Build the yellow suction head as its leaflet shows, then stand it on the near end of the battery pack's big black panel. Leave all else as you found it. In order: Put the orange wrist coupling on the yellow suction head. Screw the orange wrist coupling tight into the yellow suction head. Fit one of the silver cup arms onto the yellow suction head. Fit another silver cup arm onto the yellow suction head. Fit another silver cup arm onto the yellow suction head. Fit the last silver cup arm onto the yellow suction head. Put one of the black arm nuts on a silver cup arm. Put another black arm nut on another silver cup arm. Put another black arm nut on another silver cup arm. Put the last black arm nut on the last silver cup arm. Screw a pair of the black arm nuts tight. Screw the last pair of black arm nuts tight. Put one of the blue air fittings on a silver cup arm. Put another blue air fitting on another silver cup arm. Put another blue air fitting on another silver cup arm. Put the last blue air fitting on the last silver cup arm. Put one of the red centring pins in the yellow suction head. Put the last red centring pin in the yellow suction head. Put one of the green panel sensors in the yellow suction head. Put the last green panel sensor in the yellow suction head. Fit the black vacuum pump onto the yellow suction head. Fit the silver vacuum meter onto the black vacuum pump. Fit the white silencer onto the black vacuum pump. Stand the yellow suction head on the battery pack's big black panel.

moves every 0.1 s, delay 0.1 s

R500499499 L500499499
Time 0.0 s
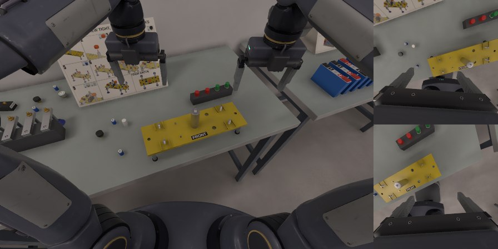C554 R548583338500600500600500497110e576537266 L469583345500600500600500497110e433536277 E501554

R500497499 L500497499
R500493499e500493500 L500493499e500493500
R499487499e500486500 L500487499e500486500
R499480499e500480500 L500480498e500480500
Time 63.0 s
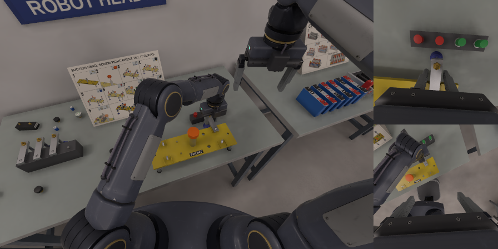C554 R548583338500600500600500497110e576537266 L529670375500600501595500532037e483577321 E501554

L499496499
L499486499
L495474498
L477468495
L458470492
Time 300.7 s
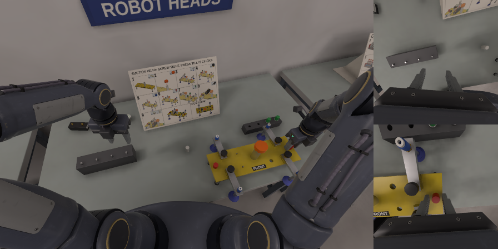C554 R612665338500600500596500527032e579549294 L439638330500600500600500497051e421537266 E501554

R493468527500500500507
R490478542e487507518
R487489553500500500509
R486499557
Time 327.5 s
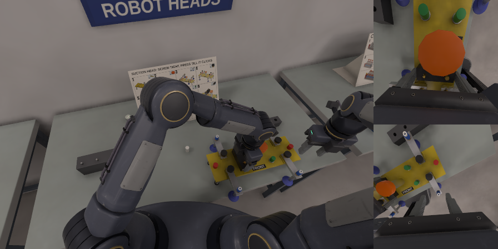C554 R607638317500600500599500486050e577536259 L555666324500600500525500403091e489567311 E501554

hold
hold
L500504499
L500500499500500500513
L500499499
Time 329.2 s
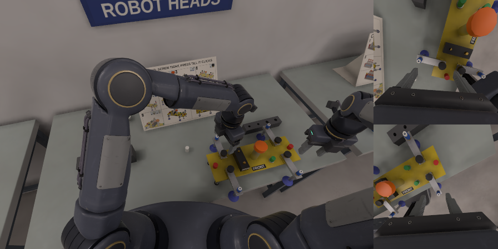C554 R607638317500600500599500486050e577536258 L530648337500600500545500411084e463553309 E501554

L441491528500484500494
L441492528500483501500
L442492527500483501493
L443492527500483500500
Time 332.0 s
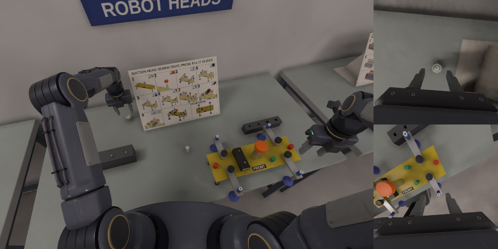C554 R607638317501600500599499486050e577536258 L421673393500600500597500526054e424576324 E501554

hold
L502512498
L503524498
L502528498
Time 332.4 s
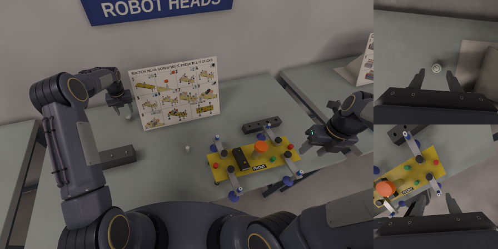C554 R607638317501600500599499486050e577536258 L422676393500600500596500527054e424578326 E501554

L501523499
L500513499
hold
hold
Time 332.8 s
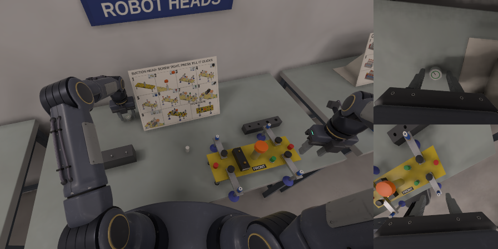C554 R607638317501600500599499486050e577536258 L422684393500600500596501527054e424582327 E501554

L501499499500501499460
L500499499500501499460
L500499499500500500460
hold
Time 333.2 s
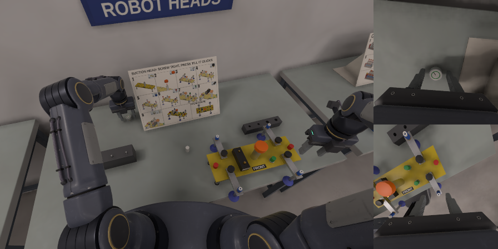C554 R607638317501600500599499486050e577536258 L422684393500600500596500526048e424582327 E501554

L500499499501500500460
L500499499501500500467
L500499499500500500500
hold
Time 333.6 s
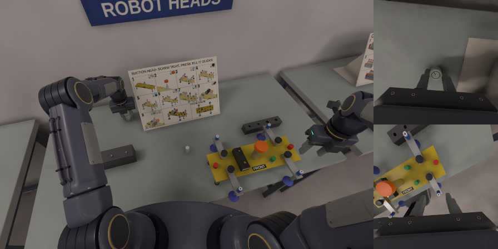C554 R607638317501600500599499486050e577536258 L422684393500600500596500526030e424581327 E501554

hold
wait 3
L500486499
L500471499
L500453500500501500500
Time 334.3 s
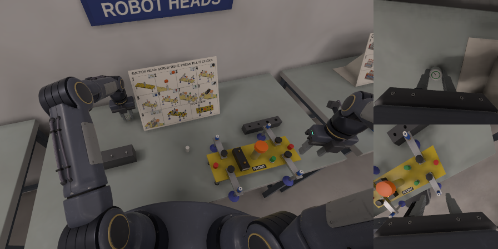C554 R607638317501600500599499486050e577536258 L422680393500600500596500526030e424578325 E501554

L500442499
L502435498500502500500
L506434495500502500500
L514438491500502500500
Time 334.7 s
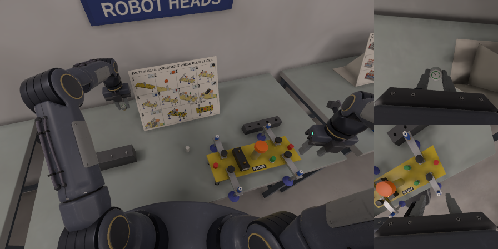C554 R607638317501600500599499486050e577536258 L423656392500600500597500524030e425566318 E501554

L523441486500502500500
L535450480499503500500
L545462474499503500500
L553478470500503500500
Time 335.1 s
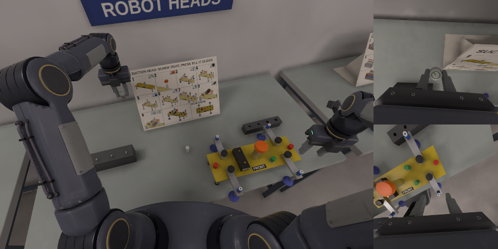C554 R607638317501600500599499486050e577536258 L434633386500600500598500521030e430554308 E501554

L557489468500503500500
L557498467
L558503467499503499500e511489488
L557505467500504499500
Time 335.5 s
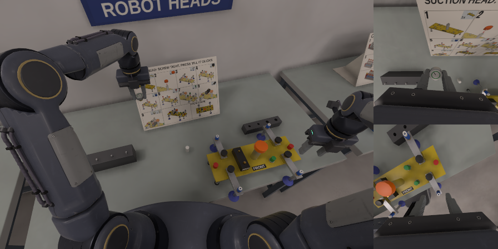C554 R607638317501600500599499486050e577536258 L455629374499600500598501518030e435548302 E501554

L556506467500503500500
L556506468500503500500
L559507467500503499500
L557506468500503499500
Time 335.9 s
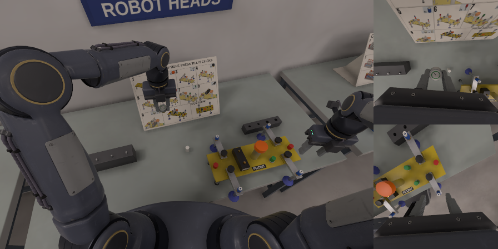C554 R607638317501600500599499486050e577536258 L482633359499600500599501512030e443544298 E501554

L557506467500503500500
L556506468500503500500
L556506468500503499500
L557506467500503499500
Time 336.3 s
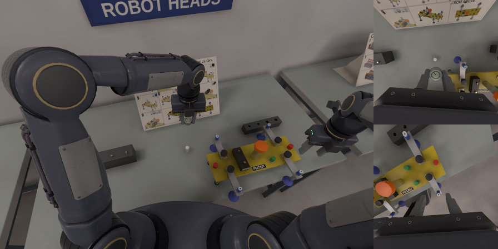C554 R607638317501600500599499486050e577536258 L507636345500600500600500508030e455544298 E501554

L557506467500503500500
L555507468500503500500
L555508468
L556512467500502499500
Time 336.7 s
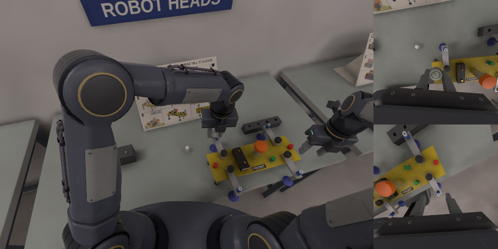C554 R607638317501600500599499486050e576536258 L528638334499600500600501504030e467546298 E501554

L553515469500502499500
L546521473500502499500
L535526479
L520526488500501499500
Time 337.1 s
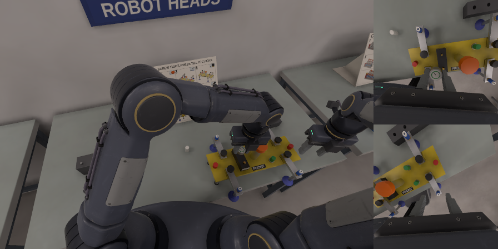C554 R607638317500600500599499486050e576536258 L553647319499600500600501501030e488554296 E501554

L506521496
L499513500
L498504500
L499499499
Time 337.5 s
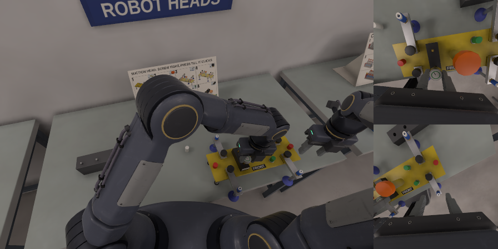C554 R606638317500600500599500486050e576536258 L556655318500600500600500500030e491556297 E501554

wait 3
L498499499
hold
L498499499
hold
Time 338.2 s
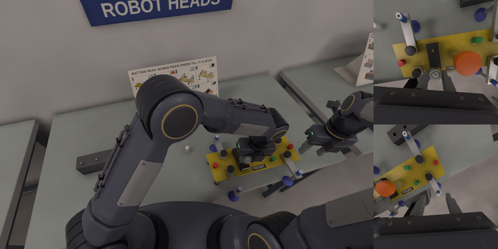C554 R606638317500600500599500486050e576536258 L556655318500600500600500500030e491556297 E501554

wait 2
L499500499
L500502499
L500504499
L499505499
L499505499
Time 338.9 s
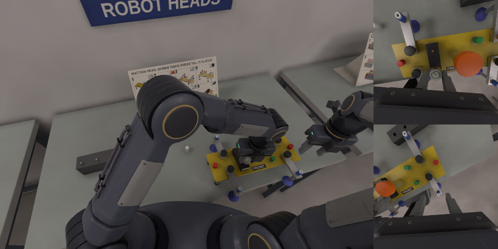C554 R606638317500600500599500486050e576536258 L556656318500600500600500500030e492557297 E501554

L499505499
L499505499
L499505499
L499505499
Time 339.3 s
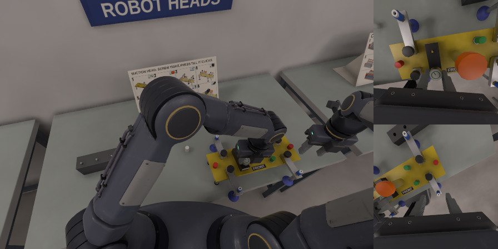C554 R606638317500600500599500486050e576536258 L556659318500600500600500500030e493558297 E501554

L499505499e501504505
L499506499
L499508499
hold
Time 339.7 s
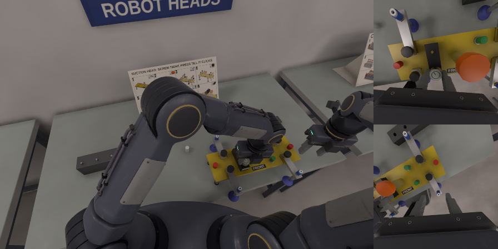C554 R607638317500600500599500486050e577536259 L557659318500600500600500500030e493559299 E501554

hold
L499503499
L499500499500500500513
L499499499
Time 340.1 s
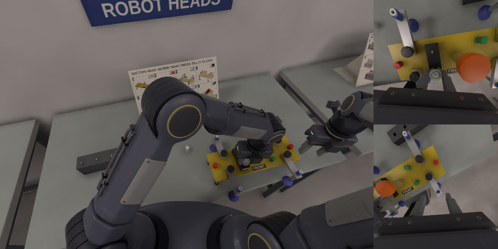C554 R607638317500600500599500486050e576536259 L556660318500600500600500500030e493559298 E501554

hold
hold
hold
hold
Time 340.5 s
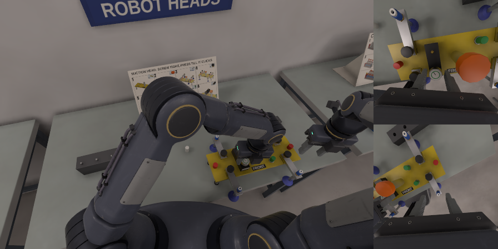C554 R606638317500600500599500486050e576536258 L556659318500600500600500500043e493559298 E501554

R498497499 L498497499
R494488500500499500500 L498487499
R486479502500498500500 L495475499
R469479506500497500500 L480468501
R452485511500496500497 L461467502
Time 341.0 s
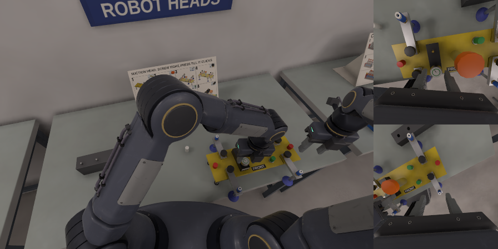C554 R603633318500600500599500488050e578536253 L555653318500600500600500500043e488554297 E501554

R440494515500495500500 L446472505
R439503514500495500500 L441481505500501500503
R439509514500495501500 L438487505
R437512514500494501496 L435489505500501500505
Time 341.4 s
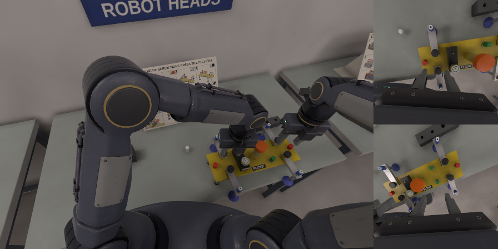C554 R579631324501600500600499495047e576536256 L533642320500600501600500499043e467543293 E501554

R438514514501493501500e475496529 L435492505
R439514515501493501500 L436493505
R438514515501493500500 L435493505
R440514514500493500500 L437493505500501501500
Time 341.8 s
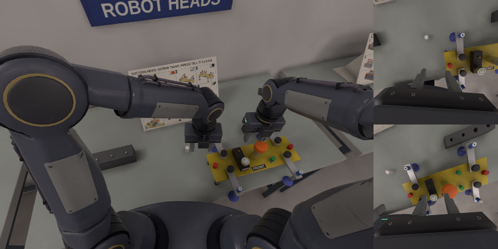C554 R553638331501600500600499505043e564535269 L506639323501600500600499499048e447538286 E501554

R440515514500493501500 L437493505
R440516515500493501497 L437493505
R441519515501493501500 L437493505
R443523514501494501500 L437493505499501501500
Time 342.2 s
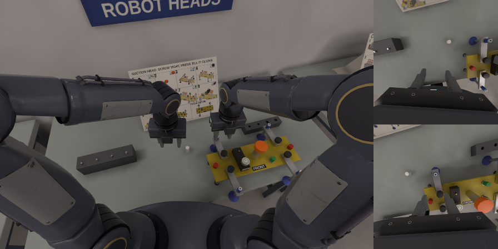C554 R527645338501600499599499515043e548538283 L479636325501600501600499498048e431536275 E501554

R448530513501494501500 L437495505
R453536512500495501500 L438497505
R463541510500496501500 L443500505
R476541507501496501500 L452502504
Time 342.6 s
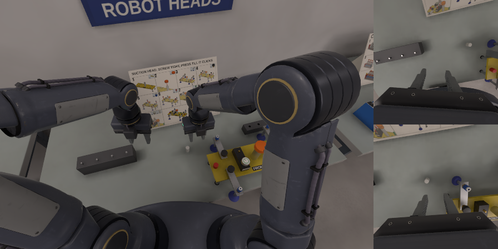C554 R506658343501600499597499523040e532547296 L452635328501600500600499497048e424537266 E501554

R489533504e480519517 L467506503
R496524502 L480509501
R500512500 L492507500
hold
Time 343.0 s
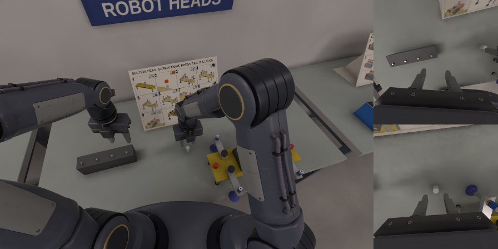C554 R501671344500600500597500526040e526552301 L439638329500600500600500497048e423537265 E501554

hold
hold
R501499500500499500500
hold
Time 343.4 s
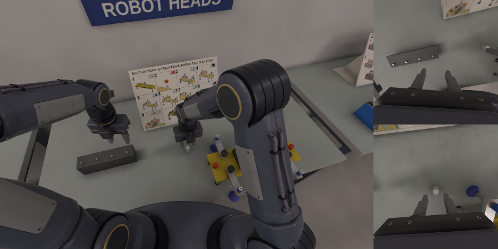C554 R501672344500600500597500526040e526552301 L439638329500600500600500497048e423537266 E501554

L502500499
L503500499
L503499499
hold
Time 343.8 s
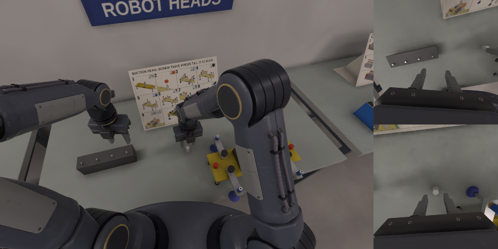C554 R501671345500600500596500527040e526552301 L440638329500600500600500497048e423537266 E501554

L501499499
hold
R501505499
R501517500
R500526500
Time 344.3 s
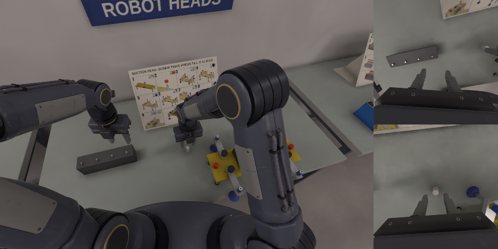C554 R501673345500600500596500527040e526553302 L440638330500600500600500497048e423537266 E501554

R500526500
R500518499
R501508499
hold
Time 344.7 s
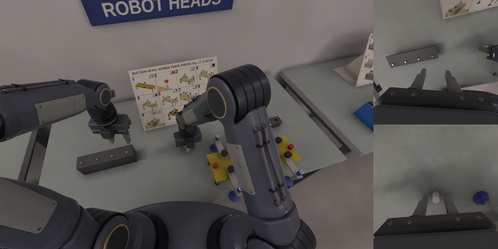C554 R501683345500600500596500527040e523558307 L440638329500600500600500497048e423537266 E501554

hold
R501500499500500500460
hold
hold
hold
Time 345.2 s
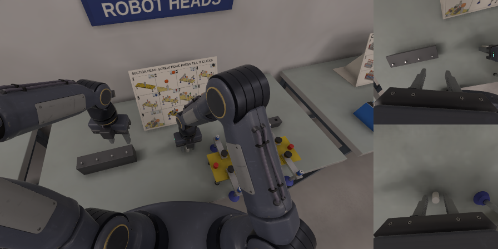C554 R501683345500600500596500527040e523559307 L440638329500600500600500497048e423537266 E501554

hold
hold
hold
hold
